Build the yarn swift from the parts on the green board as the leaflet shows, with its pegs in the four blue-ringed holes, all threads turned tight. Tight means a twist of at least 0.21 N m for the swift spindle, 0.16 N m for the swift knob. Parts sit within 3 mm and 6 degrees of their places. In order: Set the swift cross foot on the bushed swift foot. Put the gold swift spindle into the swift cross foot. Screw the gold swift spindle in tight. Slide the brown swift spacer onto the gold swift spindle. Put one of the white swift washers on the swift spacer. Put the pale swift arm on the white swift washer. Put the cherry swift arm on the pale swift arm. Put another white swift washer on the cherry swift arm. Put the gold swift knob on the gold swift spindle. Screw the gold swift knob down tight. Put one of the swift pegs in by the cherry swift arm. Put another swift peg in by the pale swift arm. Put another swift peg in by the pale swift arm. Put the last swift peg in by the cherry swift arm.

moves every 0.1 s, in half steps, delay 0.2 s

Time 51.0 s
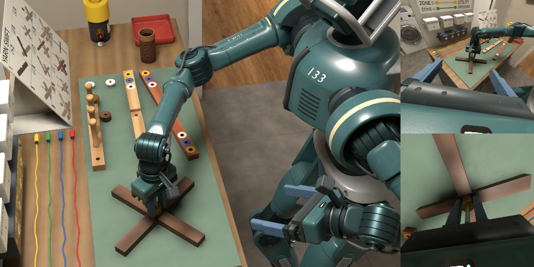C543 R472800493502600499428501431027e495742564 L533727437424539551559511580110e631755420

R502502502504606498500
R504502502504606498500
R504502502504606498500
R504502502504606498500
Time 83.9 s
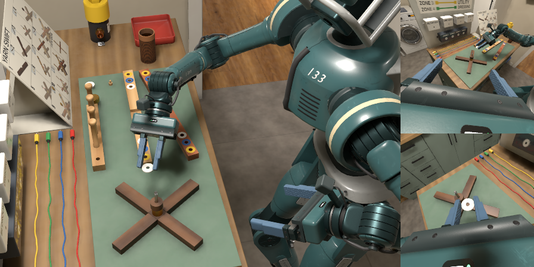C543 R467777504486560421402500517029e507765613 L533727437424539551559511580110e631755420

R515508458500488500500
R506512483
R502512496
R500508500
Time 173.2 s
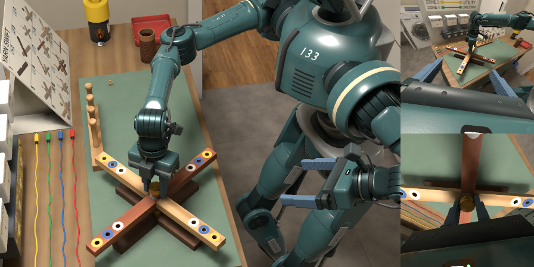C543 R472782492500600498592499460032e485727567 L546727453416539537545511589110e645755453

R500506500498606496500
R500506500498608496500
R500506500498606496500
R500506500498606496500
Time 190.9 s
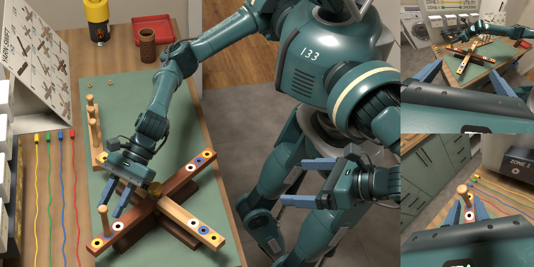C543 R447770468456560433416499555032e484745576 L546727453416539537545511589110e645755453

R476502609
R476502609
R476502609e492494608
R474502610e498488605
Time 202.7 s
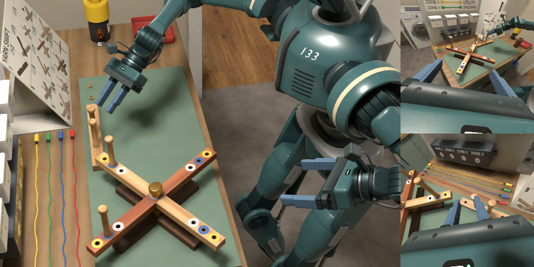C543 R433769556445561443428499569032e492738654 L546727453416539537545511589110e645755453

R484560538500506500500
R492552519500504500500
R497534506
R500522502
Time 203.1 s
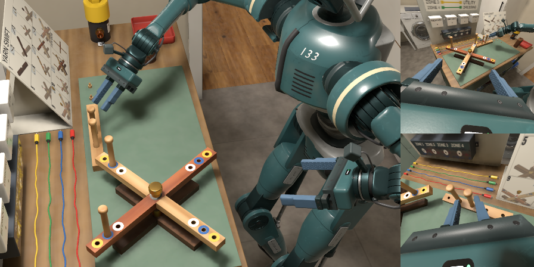C543 R428780568441561447432499574032e498738661 L546727453416539537545511589110e645755453

R500510500
hold
hold
hold
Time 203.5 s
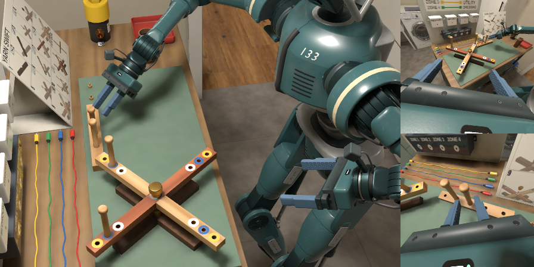C543 R428784568441561447433499574032e498740661 L546727453416539537545511589110e645755453

hold
R491508491
R482518484502500500500
R475524479
R475524479
R480522480
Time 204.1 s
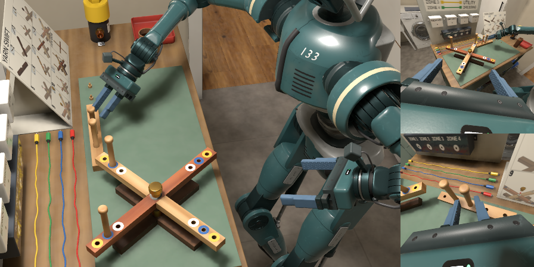C543 R426786567441561447433498574032e497742659 L546727453416539537545511589110e645755453

R484516486
R489510491
R493506495
R498504496
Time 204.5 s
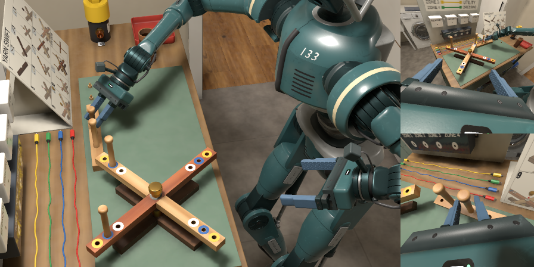C543 R421790563441561448433498574032e494745654 L545727453416539537545511589110e645755453

hold
hold
R500500500500500500468
hold
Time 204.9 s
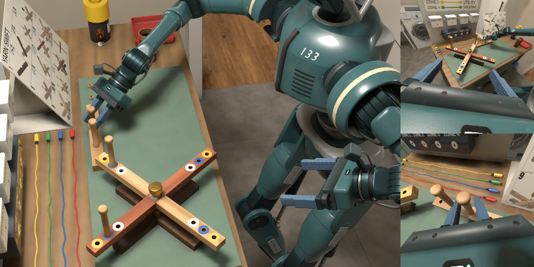C543 R420791562441561448433498574032e493746653 L546727453416539537545511589110e645755453

hold
hold
hold
hold
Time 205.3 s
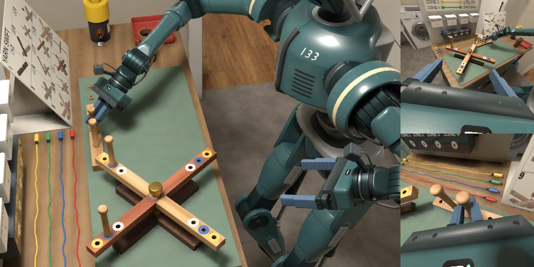C543 R420791562441561448433498574015e493746652 L546727453416539537545511589110e645755453

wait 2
R500482500
R500462500e497478506
R500450500
R502450500
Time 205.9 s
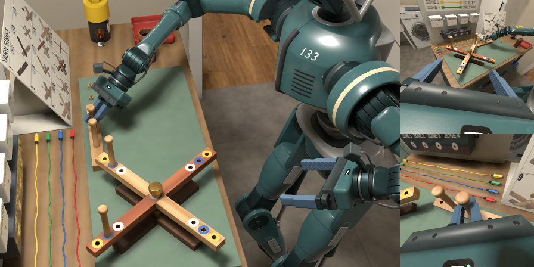C543 R420789562441561448433498574014e493746653 L545727453416539537545511589110e645755453

R500450502
R500450502
R500448500
R504444496
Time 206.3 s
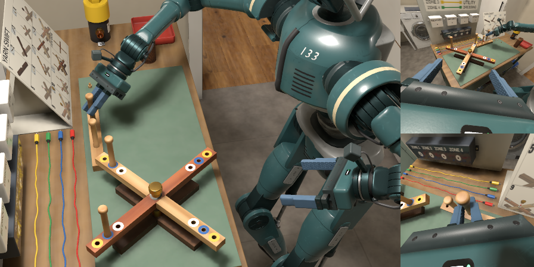C543 R420778562441561448433498574014e492741654 L545727453416539537545511589110e645755453

R512430485500496500500
R525422471500492500500
R544436445500488500500e480482480
R560462423500484500500
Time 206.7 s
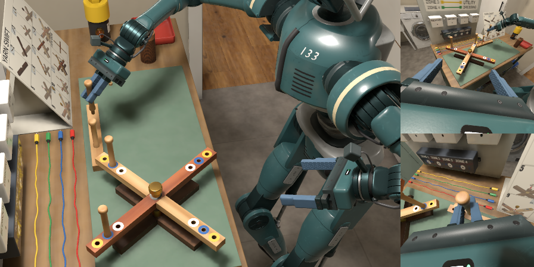C543 R422765560442561447432498573014e491737654 L545727453416539537545511589110e645755453

R571484412500480498500
R572496409500478498500
R572502409500478500500
R572504409500480500500
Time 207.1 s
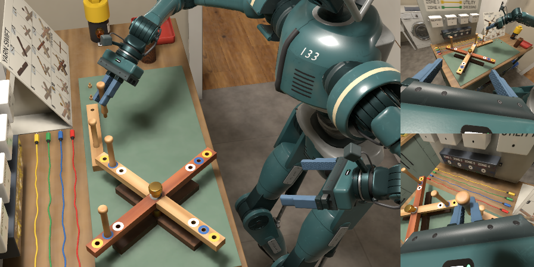C543 R435757544449561440423499564014e487736648 L545727453416539537545511589110e645755453

R574502409500480500500e473508439
R574502409498480498500
R574502409498478498500
R575502411500478500500
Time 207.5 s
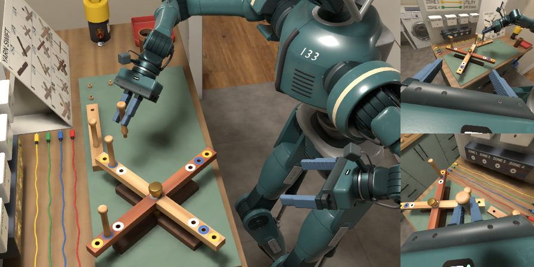C543 R450758525458561433415499552014e481739636 L545727453416539537545511589110e645755453

R573502411500478500500
R572502409500480500500e487504419
R574502409500480500500
R575502411500480500500
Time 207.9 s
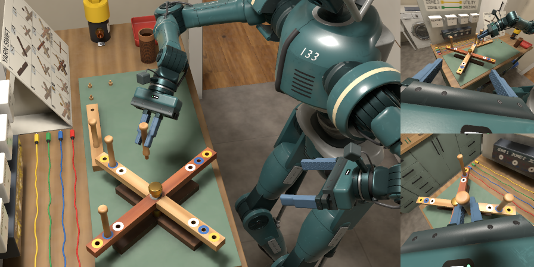C543 R466759506470561427407500538014e477741620 L546727453416539537545511589110e645755453

R573502413498480498500
R573502411498478498500
R575502411500478500500
R575502413500480500500e515492416
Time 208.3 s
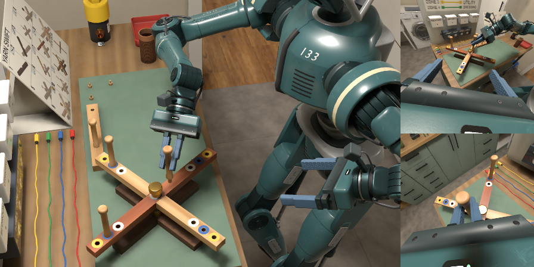C543 R481759486482561423403501524014e476742602 L545727453416539537545511589110e645755453

R573508415498480500500
R564514422498482500500
R543526449500488500500
R521534475500494498500
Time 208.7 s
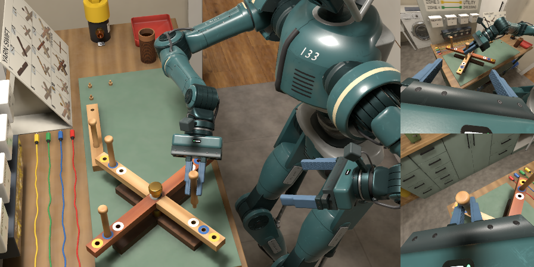C543 R497760468493561421400501509014e480741584 L546727453416539537545511589110e645755453

R505530493
R500518500
R498508500
hold
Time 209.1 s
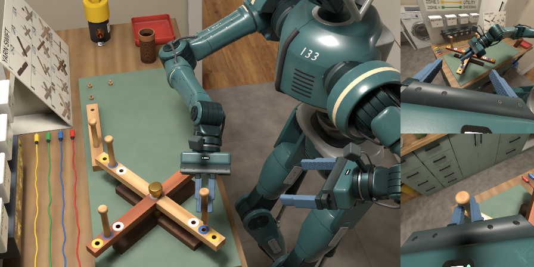C543 R501766463497561421400501505014e483744577 L545727453416539537545511589110e645755453

hold
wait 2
R498504496500500502500
R495510494
R497514494
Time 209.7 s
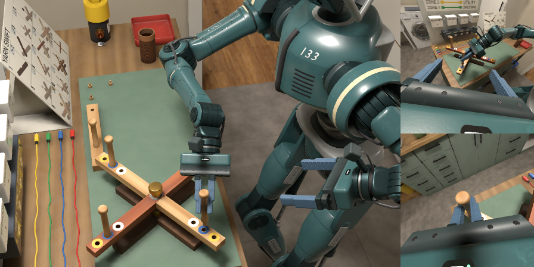C543 R501767463497561421400501505014e483745578 L546727453416539537545511589110e645755453

R502514496
R504512498
R502510500500502500500
R498506502
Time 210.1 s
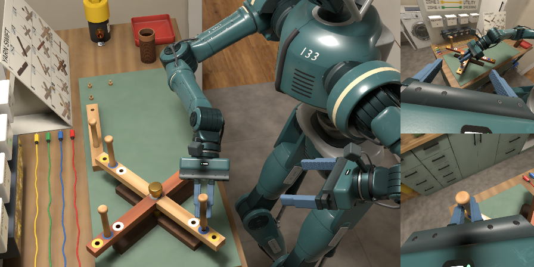C543 R501770462497561421400501505014e484746577 L545727453416539537545511589110e645755453

R494502505
hold
hold
R502502500
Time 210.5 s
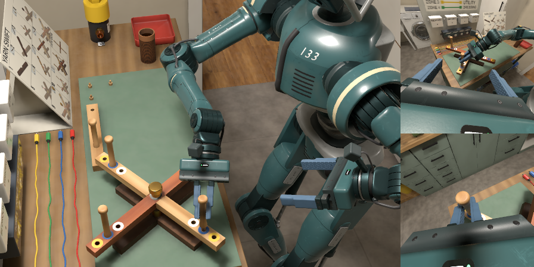C543 R500771462496561421400501505014e484747577 L546727453416539537545511589110e645755453

R504504498
hold
hold
hold
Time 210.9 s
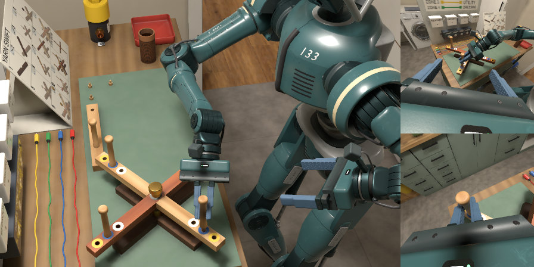C543 R500771462496561421400500506014e484747577 L546727453416539537545511589110e645755453

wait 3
R500506500
R500512500
R500516500
R500516500500498502500
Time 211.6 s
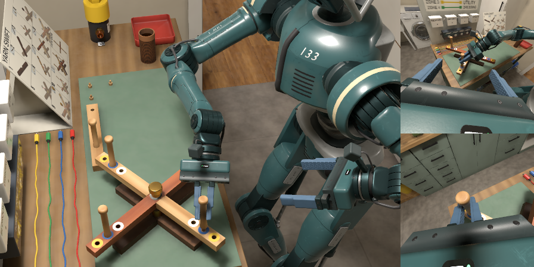C543 R500772462496561421400501505014e485747577 L546727453416539537545511589110e645755453

R500512500
R500508500
R500504500
R500502500500500500518
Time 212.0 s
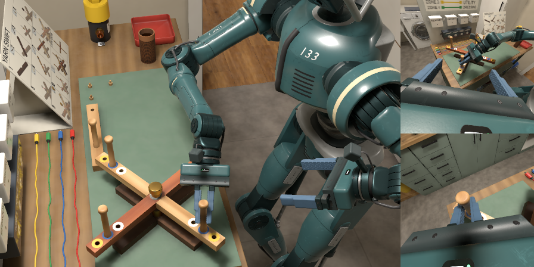C543 R501775462496561421400500505014e485749578 L546727453416539537545511589110e645755453

hold
hold
hold
hold
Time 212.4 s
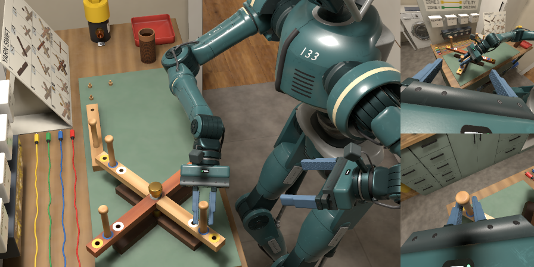C543 R501775462496561421400500505027e485749578 L546727453416539537545511589110e645755453

hold
R500486518
R500474538
R489466562500504500500
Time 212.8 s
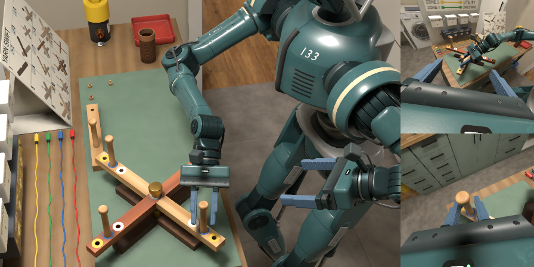C543 R501775462496561421400500505032e485749578 L546727453416539537545511589110e645755453

R474466577500506500500e472484570
R451478586500510500500e473486584
R433492588500514500500e480492593
R425502589502516498500
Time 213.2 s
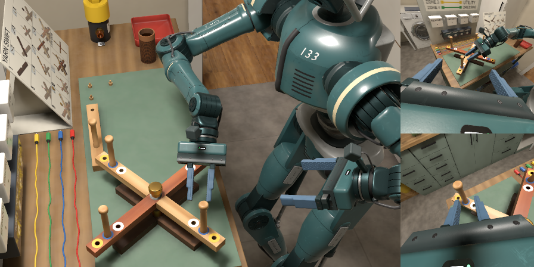C543 R497768476493561421400499508032e481747588 L546727453416539537545511589110e645755453

R425502589502516498500
R425502587500516500500
R425502585500514502500
R423502587500516500500e508484590
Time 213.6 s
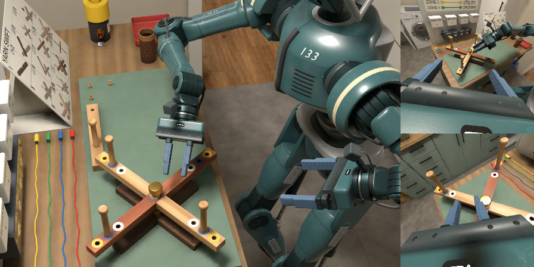C543 R482768495485561422402500519032e478746608 L545727453416539537545511589110e645755453

R423502589500516500500e514482587
R425502587500516500500e517480583
R423502589500516500500
R423500587500516500500
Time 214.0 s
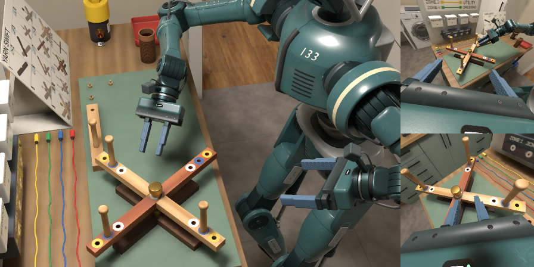C543 R466768514476561425405499530032e479744627 L546727453416539537545511589110e645755453

R423500589500516500500
R425502587500516500500
R425502587500516500500
R425506587500516500500
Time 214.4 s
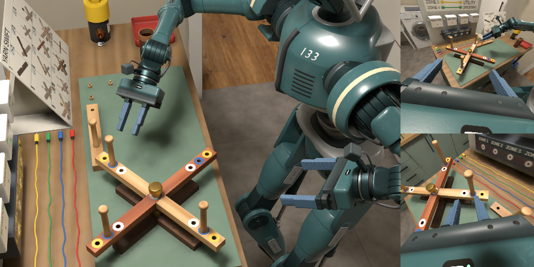C543 R450769532467561428409500541032e485740643 L546727453416539537545511589110e645755453

R429514582500514500500e525482542
R440534571500512502500e519488528
R452552556500510502500e516502518
R472560533500508500500
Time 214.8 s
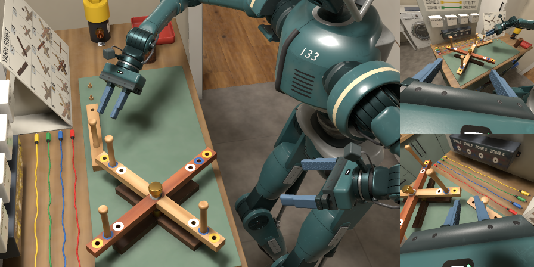C543 R434771550460561432414499551032e490736653 L546727453416539537545511589110e645755453

R486552516
R494538505
R498522502
R500510500
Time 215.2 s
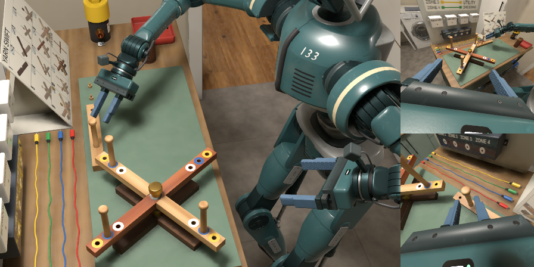C543 R429782557457561433416499554032e493738656 L545727453416539537545511589110e645755453

hold
hold
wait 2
R495508489
R488518479502500500500
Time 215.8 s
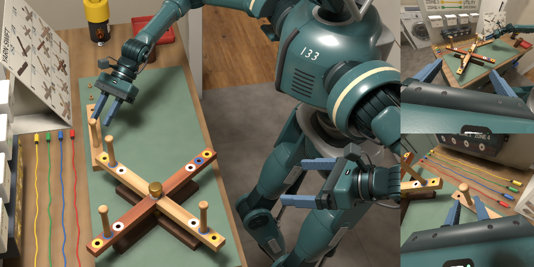C543 R429784557456561434416499554032e493739655 L546727453416539537545511589110e645755453

R483526474
R481524472
R485520475
R488516481
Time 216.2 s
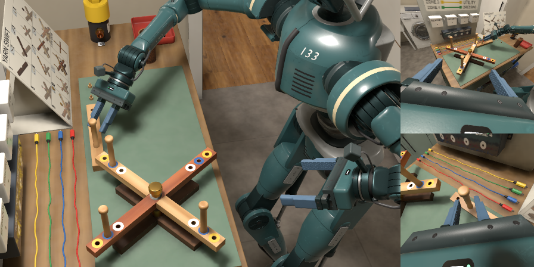C543 R426788552457561434416499554032e491741651 L545727453416539537545511589110e645755453

R493512489
R495506492
R498502496
hold
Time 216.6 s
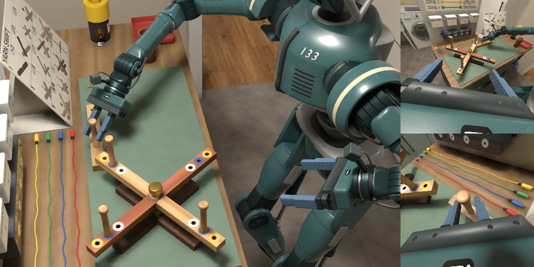C543 R424791549457561434416499554032e488744647 L545727453416539537545511589110e645755453

hold
R500500500500500500468
hold
hold
hold
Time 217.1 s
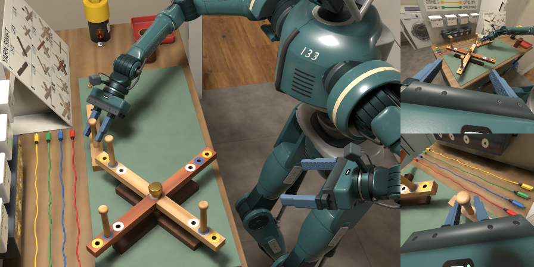C543 R424791549457561434416499554026e488744646 L546727453416539537545511589110e645755453

hold
hold
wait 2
R500482500
R502462500
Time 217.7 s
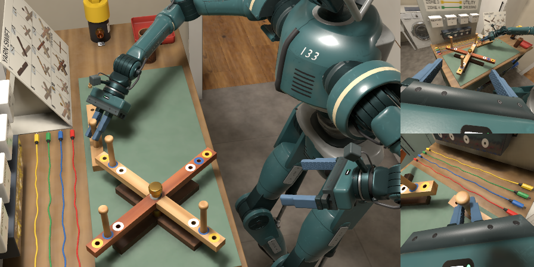C543 R424791549457561434416499554014e488744646 L546727453416539537545511589110e645755453

R510446497500498500500
R523442491500492500500
R556450478500482500500
R588464462500472500500
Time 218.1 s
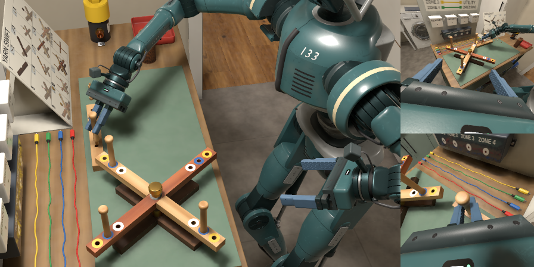C543 R425783548457561434415499553014e488742647 L545727453416539537545511589110e645755453

R604474456500468500500e501486508
R610476456500466498500
R610478456500466498500
R610478454500466498500
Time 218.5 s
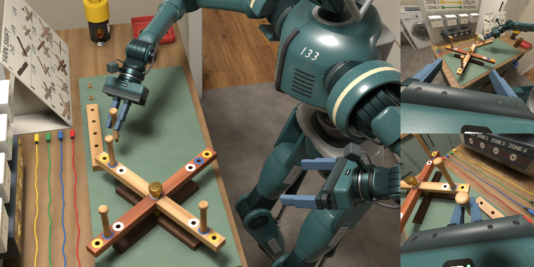C543 R443775540471561427407499536014e488739649 L546727453416539537545511589110e645755453

R610476456500466498500
R610476456500466500500
R610476458500468500500
R610476458500468498500
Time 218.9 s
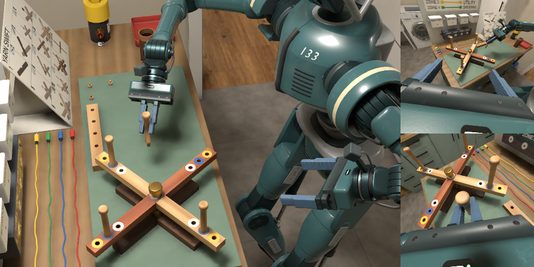C543 R466770531490561422401500512014e487738648 L545727453416539537545511589110e645755453

R608476458500466498500e477498456
R600480463500468500500e477496454
R575492471500476500500
R548506483500486500500
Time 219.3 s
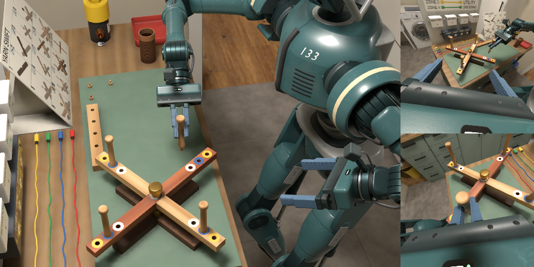C543 R489765522509561421401500488014e483739640 L546727453416539537545511589110e645755453

R521512492500494498500
R508512497
R500508500
hold
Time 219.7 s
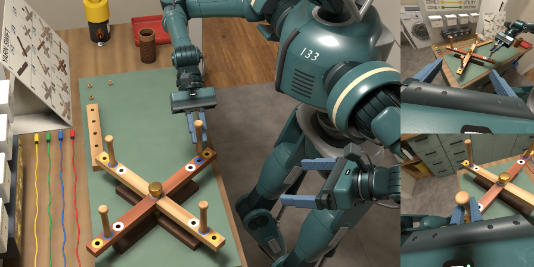C543 R498766518517561423402501479014e481740635 L545727453416539537545511589110e645755453

hold
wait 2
R500506498500500502500
R500512496
R500514498
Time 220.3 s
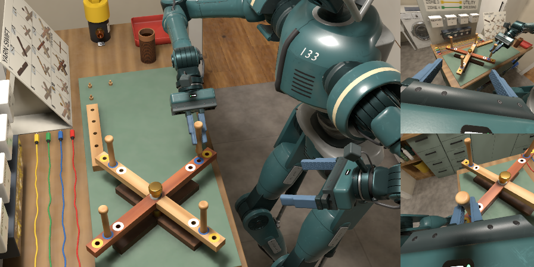C543 R498767518517561423402501479014e481740635 L546727453416539537545511589110e645755453

R500514502
R500512502502500500500
R500510500
R498506496
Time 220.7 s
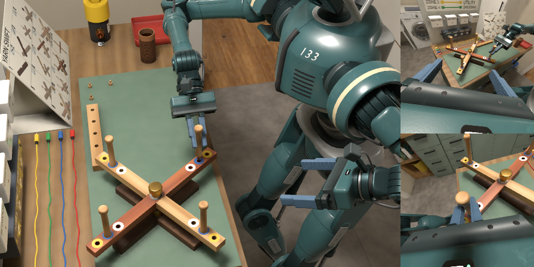C543 R498770518517561423402500479014e481742635 L546727453416539537545511589110e645755453

R498504496
R498502496
hold
R500502500
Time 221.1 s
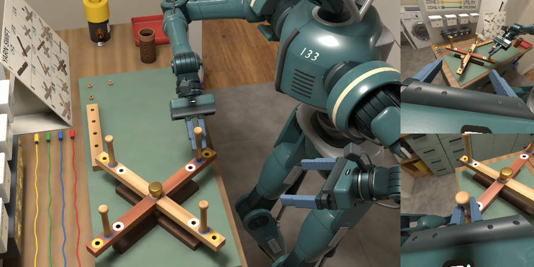C543 R498771518517562423402501479014e481742634 L546727453416539537545511589110e645755453

R502502502
hold
hold
R500500502
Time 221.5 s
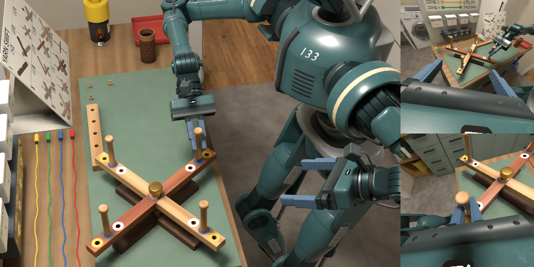C543 R498771518517562423402500479014e481742634 L546727453416539537545511589110e645755453

hold
hold
hold
R502506500
R502512498498500500500
